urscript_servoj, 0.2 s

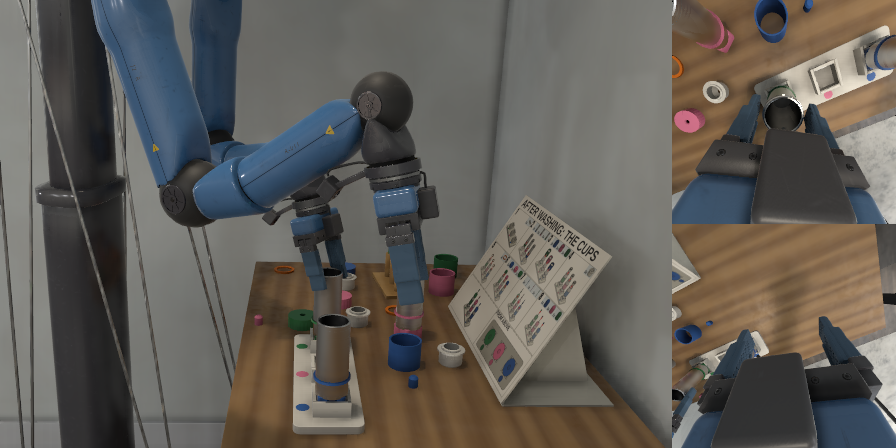R joints 17 14 110 0 -110 -17, 524 -353 292, 24 -8 -97, -1 -100 7, 94. L joints -41 -12 113 -6 -85 19, 354 11 153, 28 -10 -95, -36 -93 -1, 65. Torso joints 818. Base. Camera 558 -1164 586, -16 95 -27, 98 17 3
servoj([0.2994, 0.2510, 1.9182, -0.0020, -1.9179, -0.2987]) # right
rq_move(0) # right
servoj([-0.7124, -0.2108, 1.9802, -0.1093, -1.4852, 0.3401]) # left
rq_move(80) # left
set_torso([0.818])
set_base([0.000, 0.000, 0.0000])

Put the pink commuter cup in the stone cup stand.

servoj([0.2928, 0.2478, 1.9221, -0.0040, -1.9186, -0.2929]) # right
rq_move(68) # right
servoj([-0.7124, -0.2135, 1.9880, -0.1094, -1.4897, 0.3394]) # left
set_base([0.000, 0.000, -0.0003])
